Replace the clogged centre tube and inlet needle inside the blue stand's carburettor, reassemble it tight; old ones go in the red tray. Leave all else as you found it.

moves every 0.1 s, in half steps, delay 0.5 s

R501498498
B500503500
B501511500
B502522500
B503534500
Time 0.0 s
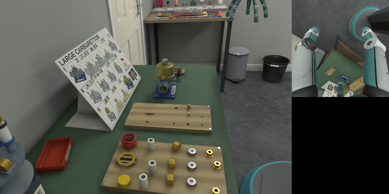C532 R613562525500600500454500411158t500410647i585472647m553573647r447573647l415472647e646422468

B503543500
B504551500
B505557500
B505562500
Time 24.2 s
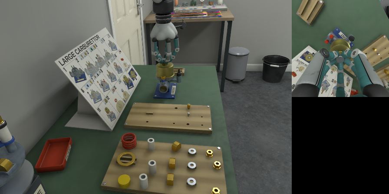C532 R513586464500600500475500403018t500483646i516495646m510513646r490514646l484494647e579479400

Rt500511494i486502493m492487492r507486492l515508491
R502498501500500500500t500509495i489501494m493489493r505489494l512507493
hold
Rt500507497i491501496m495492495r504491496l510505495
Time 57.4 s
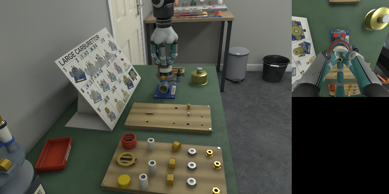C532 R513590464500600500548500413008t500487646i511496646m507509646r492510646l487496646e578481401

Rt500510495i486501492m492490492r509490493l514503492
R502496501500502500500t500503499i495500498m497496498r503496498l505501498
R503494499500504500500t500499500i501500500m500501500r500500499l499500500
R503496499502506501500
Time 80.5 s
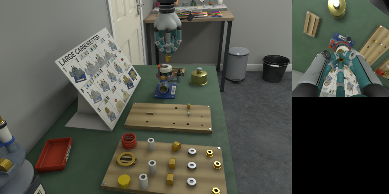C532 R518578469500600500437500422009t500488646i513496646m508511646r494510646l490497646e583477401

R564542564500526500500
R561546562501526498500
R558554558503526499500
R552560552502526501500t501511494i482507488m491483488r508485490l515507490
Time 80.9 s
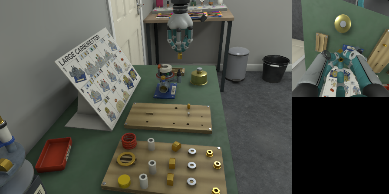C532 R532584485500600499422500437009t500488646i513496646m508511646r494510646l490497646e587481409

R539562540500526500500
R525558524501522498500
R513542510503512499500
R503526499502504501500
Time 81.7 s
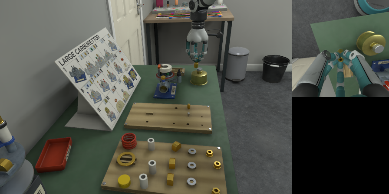C532 R555607509500600499404500471009t500488646i513496646m509511646r493510646l490496646e593498427

hold
hold
hold
Rt501511494m491482488r508486490
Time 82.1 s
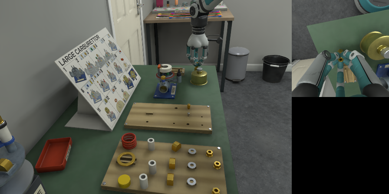C532 R555612509500600500404500473009t500488646i513496646m509511646r493510646l490496646e592500428

R500498496t501511494
Rt501511494
Rt501511494
Rt501511494
Rt501511494
Rt501509496i486505492m493486491r506489493l512506493
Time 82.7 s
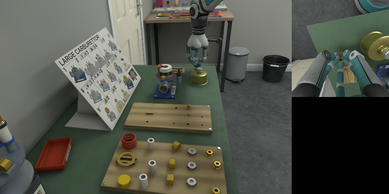C532 R555613510500600500404500473009t500488646i513496646m509510646r493510646l490496646e592500428

Rt500503499i495502498m498495498r502496498l504502498
Rt500499500i501500500m500501500r500501500l500500499
Rl500500499
Rt500499499m500500499r500500499l499500499
Ri501500499m501500499r499500499
Rt500497500i503499500m502502500r498502500l497499500
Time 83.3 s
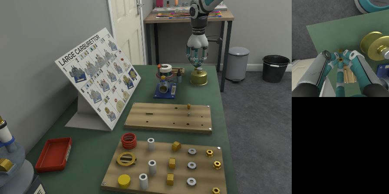C532 R555612509500600500404500473010t500488647i513496647m509511646r493510646l489496647e592500428

Rt500494500i505498500m504504500r496504500l493498500
Rm503504500r496504500l494498500
Rt500497500i502499500m501502500r498503500
R499496497
R499486497
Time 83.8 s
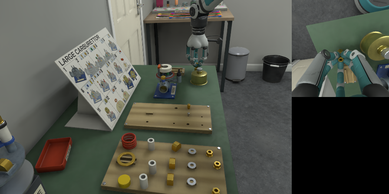C532 R555612509500600500404500473013t500486646i515495647m509512646r492512646l487496646e592500428

R501474498
R501468498
R501470498
R501480498
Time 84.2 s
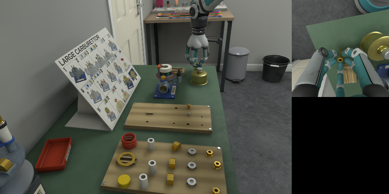C532 R555613509500600500404500473024t500480646i519494647m513516646r489515646l482494646e592500428

hold
hold
Ri501500500r499501501l499500501
Rt500490504i514496505m505508504r494508504l487496505
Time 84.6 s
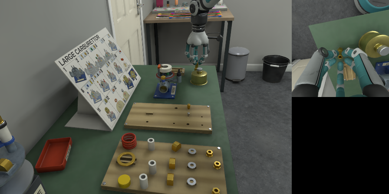C532 R555608509500600500404500473024t500480646i519494647m512516646r489516646l481494646e593498427

Rt500467507i544486507m519527507r481526507l454485507
Rt500445504i575476493m530542504r469542504l434479498
Rt500446497i575476480m532544498r468544498l427476481
Rt500463493i551483477m524533493r475534493l451484480
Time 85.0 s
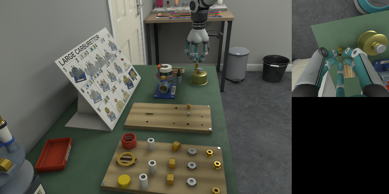C532 R555606509500600500404500473024t500480646i519494647m512516646r489516646l481494646e593497427

Rt500481494
Rt500494497i509497492l489497491
Ri504499497l494498495
Ri504499496
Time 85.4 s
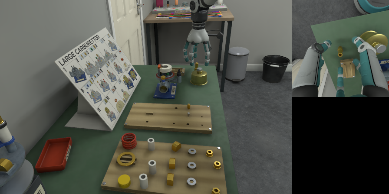C532 R555606509500600500404500473104t500436653i574476651m534547654r466547654l429477652e593497427

R501496498500502500500t500505500m499499500r501499500l495498495
R499492497t500510500m497496500r503496500
R499486495500502500500t500512500m495493500r505493500
R497482493500502500500t500510500m494492500r506492500
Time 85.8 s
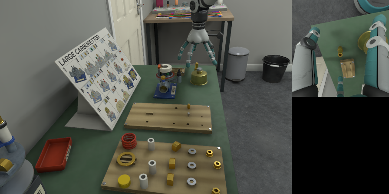C532 R555606509500600500404500473158t500410647i609465633m552572647r447573647l392465634e593497427

R495480492500504500500t500507500m494492500r506492500
R486476485500506500500t500505500m494492500r506492500
R477472477500508500500t500504500m494491500r506491500
R471472471500510500500t500505500m494491500r507491500
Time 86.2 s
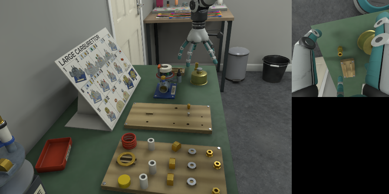C532 R555605509500600500404500474153t500418647i612464630m550569647r449570647l390464632e593497426

R470472468500510500500t500506500m493491500r507491500
R468474467500510500500t500507500m493491500r507491500
R465476465500510500500t500507500m493491500r506491500
R463478464500508500500t500507500m493491500r506491500
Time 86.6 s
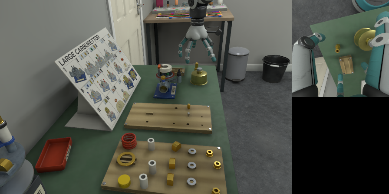C532 R552601507500600500403500477129t500428647i612464629m543559647r457559647l390464632e593494425

R463478464500508500500t500508500m493491500r507491500
R462480463500508500500t500508500m493491500r507490500
R462480463500508500500t500508500m493490500r507490500
R462480463500510500500t500509500m493490500r507490500
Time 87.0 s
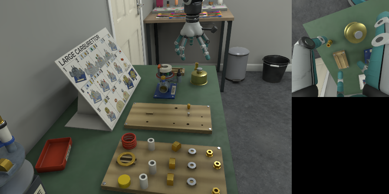C532 R545596500500600500401500485106t500435647i612464629m535548647r465548647l390464632e590490420

R462484463499510502500t500510500m493490500r507491500
R464486462499508502500t500511500m493491500r507491500
R462484463500508500500t500511500m493491500r507491500
R462484463500508500500t500511500m493490500r507490500
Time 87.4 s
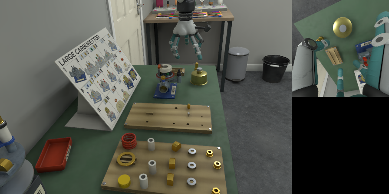C532 R536591492500600500400500491082t500445647i612464629m526537647r473537647l390464632e587486415

R462488463500508500500t500511500m496494499r507490499
R463490461500510500500t500511500m496494499r504495499
R462490463500510500500t500511500r503496500
R462492463499508502500t500511500r501498500
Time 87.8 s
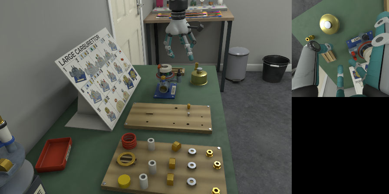C532 R528588484500600500400500499055t500458647i612464629m518526647r481526647l390464632e585484411

R463496464499508502500t500503499m498497499r503496499l497499497
R465498465500510500500t500501500m500499500r500499500
R467500469500510500500t500502500
R475506476500508500500t500506498i499500501m498498498r502498498l498500498
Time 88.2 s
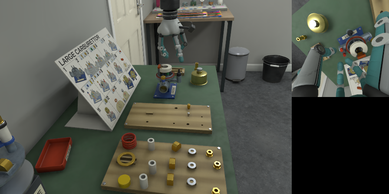C532 R519586476501600500400501506031t500472647i612464629m512517647r488517647l390464632e581483407

R484512484500506500500t500501500i501500500m500501500r500501500l497499497
R492518490499506502500t500500501l497499498
R495520492499504502500t500499501m501501501l497499498
R499516495l497499497
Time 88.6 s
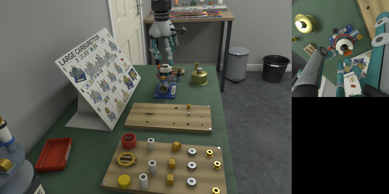C532 R510585468500600500401500513023t500478647i612464629m511515646r490514647l390464632e578483403

R499512497i501499499
R501512498
R501512498
R503506499
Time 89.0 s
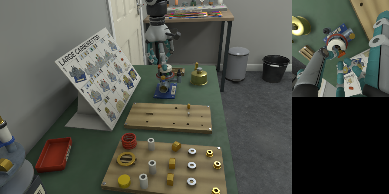C532 R507589465500600500402500518022t500481647i613464630m511515646r490515646l389464631e576484402

hold
hold
hold
hold
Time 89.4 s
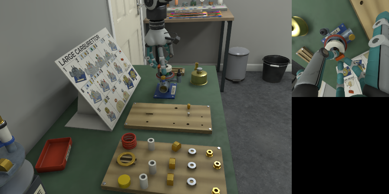C532 R506592465500600500402500518022t500481647i612463630m511515646r489515647l389464631e575485403

hold
R502498501
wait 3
Rt500503500m498498500r502497500
Rt500505500m497496500r503496500
Rt500505500r503496500
Rt500505500m497496500r503495500
Rt500505500m497496500r503495500
Rt500505500m497496500r503495500
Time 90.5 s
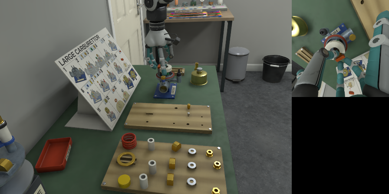C532 R506593465500600500402500518022t500481647i613463629m511515646r489515647l389464631e574486403

R503500499t500501499m499499499r501498499
Rt500508495i499501501m496494496r505493495l500500499
Rt500514491i496502504m492489492r508488491l503501502
Rt500518488i493502506m490486490r511485489l505502505
